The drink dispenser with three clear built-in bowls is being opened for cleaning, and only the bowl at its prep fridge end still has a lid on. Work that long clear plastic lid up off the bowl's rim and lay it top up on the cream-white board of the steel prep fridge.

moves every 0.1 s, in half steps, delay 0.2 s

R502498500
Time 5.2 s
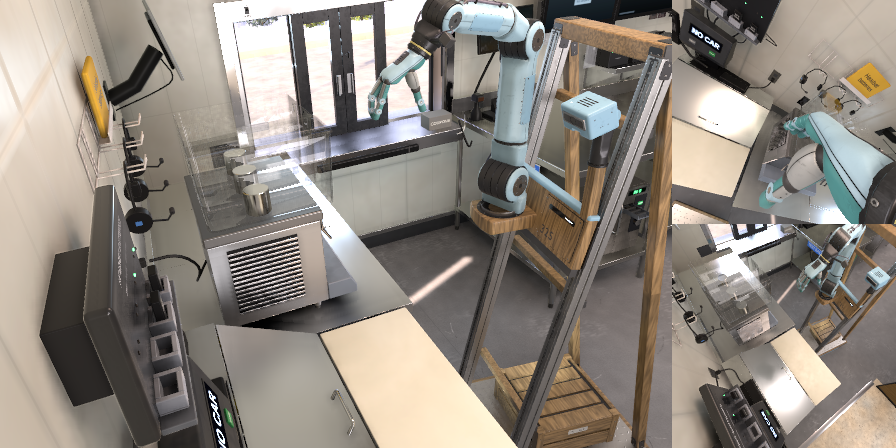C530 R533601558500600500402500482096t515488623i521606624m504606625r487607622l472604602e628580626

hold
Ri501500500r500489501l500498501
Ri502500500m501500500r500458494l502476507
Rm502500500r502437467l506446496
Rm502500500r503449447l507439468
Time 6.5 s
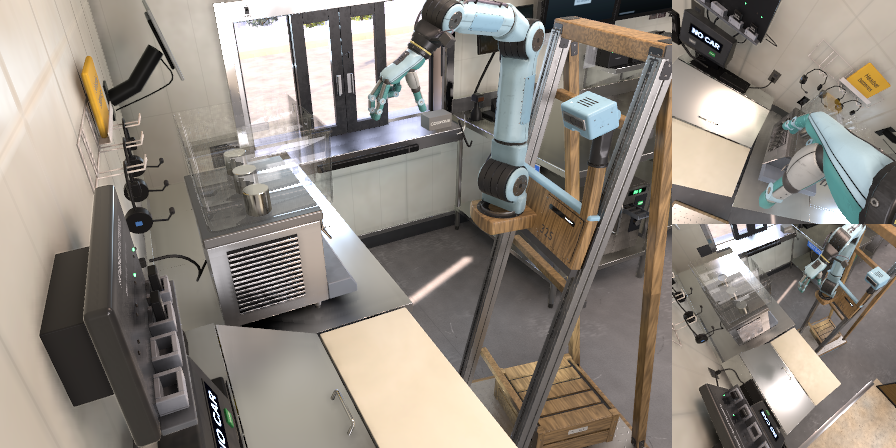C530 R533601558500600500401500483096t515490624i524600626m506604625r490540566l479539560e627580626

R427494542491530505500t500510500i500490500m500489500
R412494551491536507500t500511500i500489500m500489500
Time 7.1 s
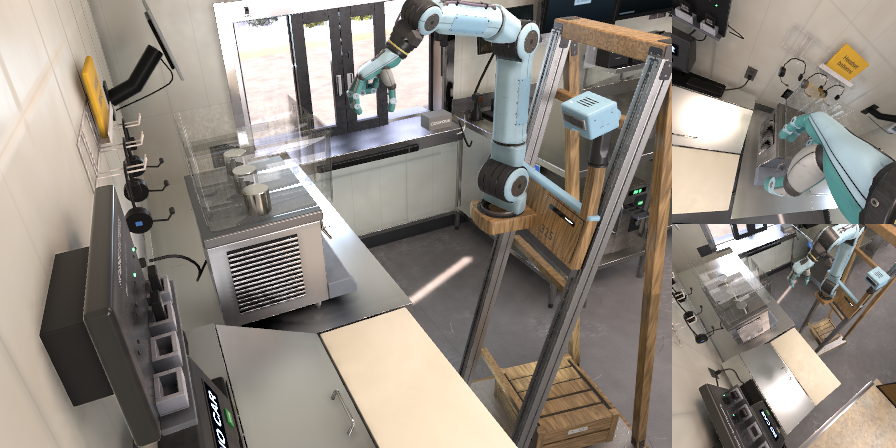C530 R514600569495600493400496509058t515509625i524580626m506584625r490540566l479539560e620580622

R397496559489544507500t500503500m500496500
R397496559489544507500t500498500i500499500m500499500
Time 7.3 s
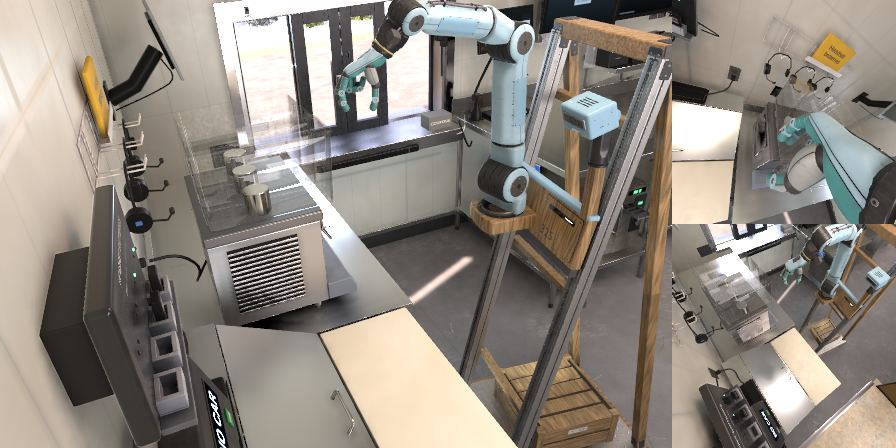C530 R505599574493599491403495522046t515516625i523576626m506577625r490540566l479539560e614580619

R397496559489544507500t500503499i500497499m500496499r500500499l500500499
R397498559489544507500t500501500i500499500m500499500r500499500
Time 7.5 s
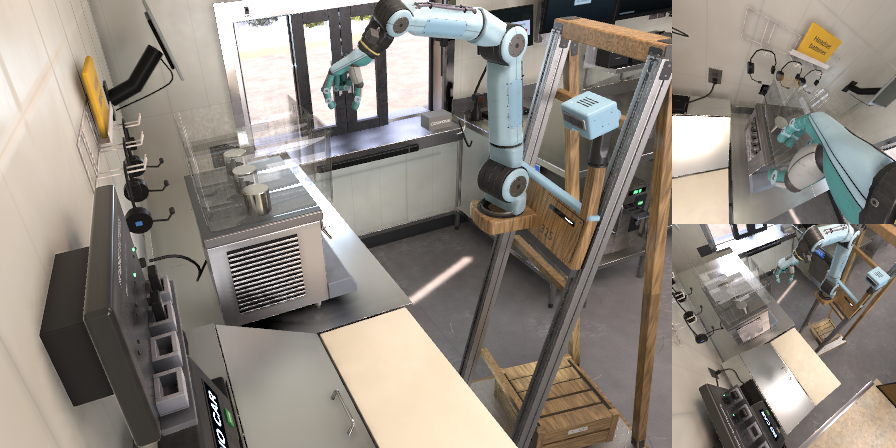C530 R496599579490599488406494535042t515518625i523574626m506576625r490540566l479539560e608581617

R399500559489544509500t500503500i500499500m500499500r500499500
R399502559489544509500t500501500i500501500r500500501
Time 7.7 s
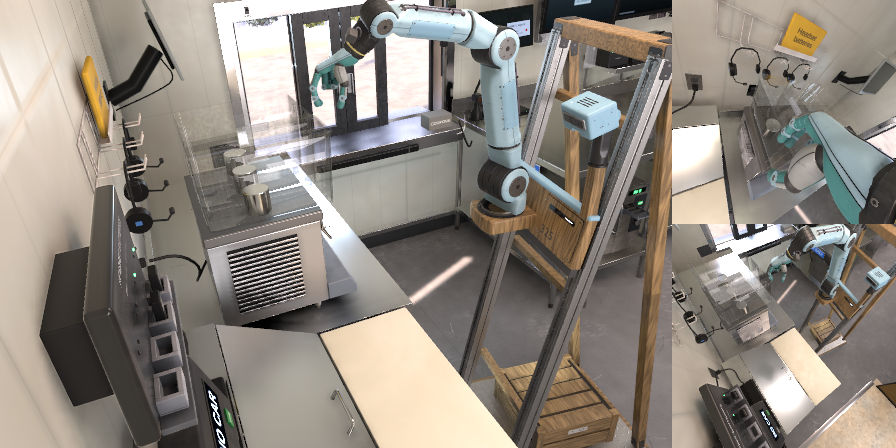C530 R487599584486598487412494547040t515518624i523573625m506574625r490540566l479539560e601582615

R399502559489542509500
R397506559489542507500r500501500
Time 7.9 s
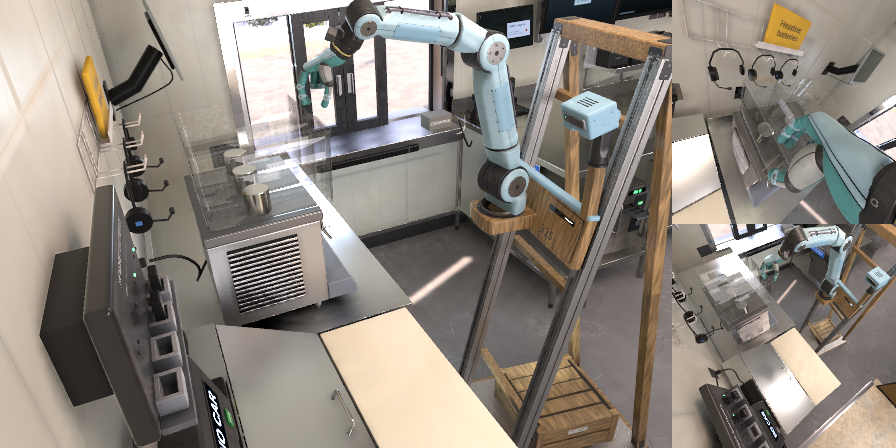C530 R477599589482597486419494558039t515519624i523573625m506574625r490540566l479539559e594584612

R397508557489542507500t500499500
R399512557489544507500
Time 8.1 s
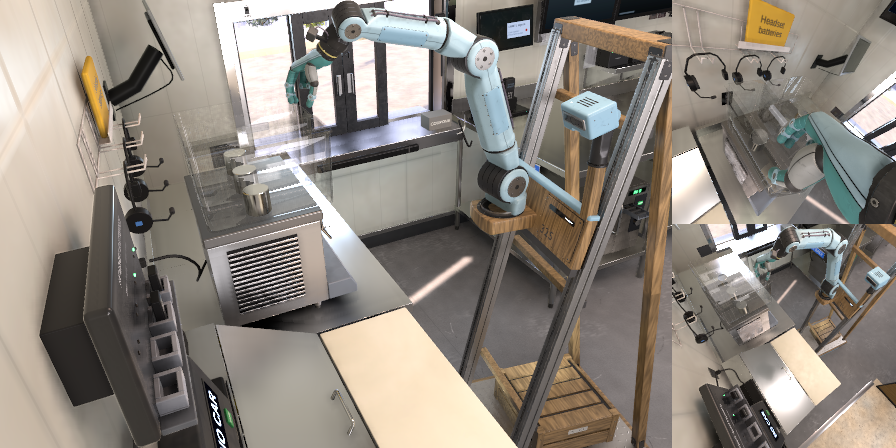C530 R471599593479597485425494566039t515520624i523573625m506574625r490540566l479539559e590585611

R401518555489544507500
R403524556489544507500
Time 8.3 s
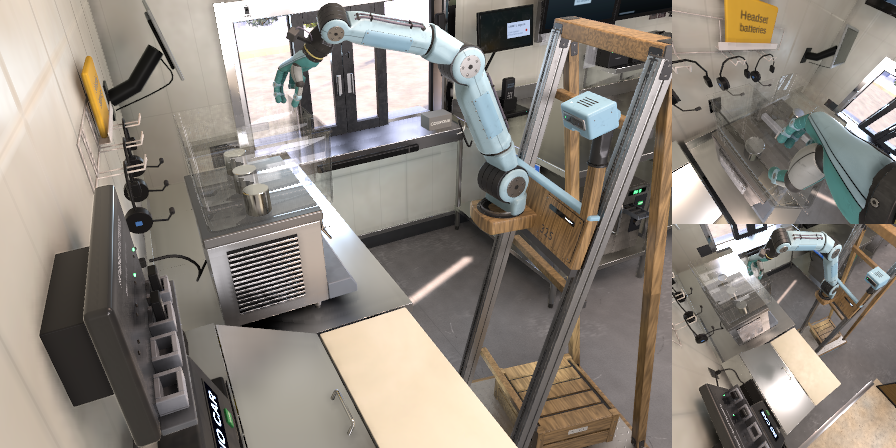C530 R459600599475595485436495577039t515520624i524574625m506574625r490540566l479539559e575592608

R412532549491540507500
R427538542491534505500
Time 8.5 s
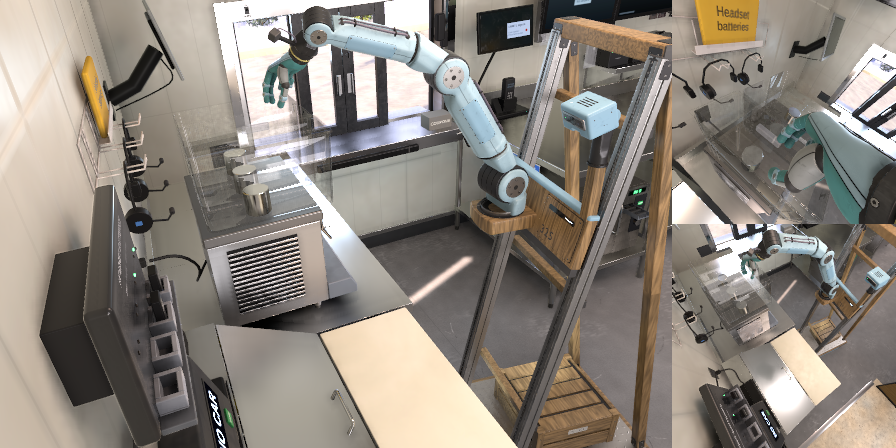C530 R450602604471594485447497585039t515519624i524574625m506574625r490540566l479539559e563599607

R451540529493524505500
R472536517
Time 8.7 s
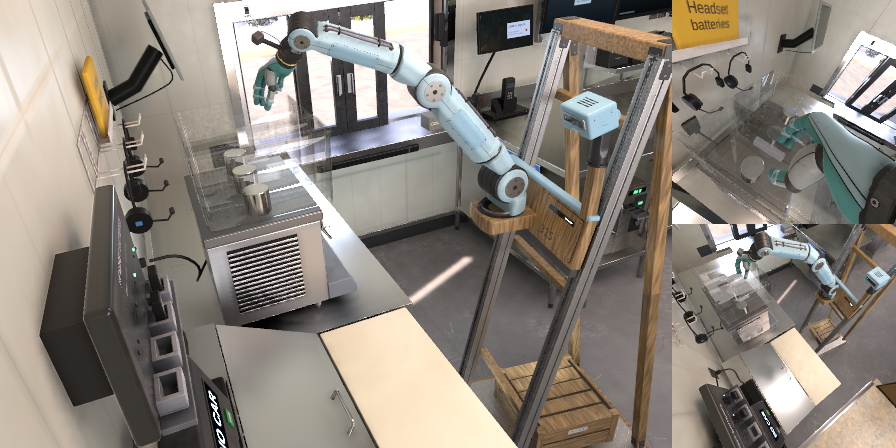C530 R442605608467594486458499591040t515519624i524574625m506574625r490540566l479539559e553607606

R489524507
R500512502
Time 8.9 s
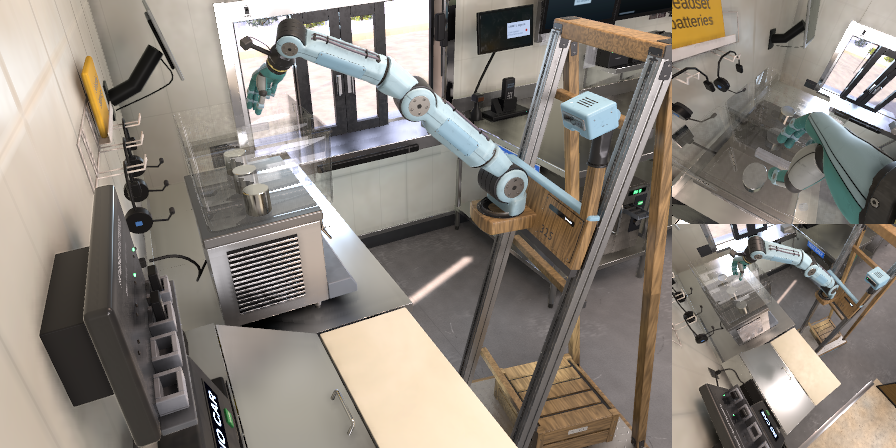C530 R437609611465593487465500593040t515519624i524574625m506574625r490540566l479539559e549611607

hold
hold
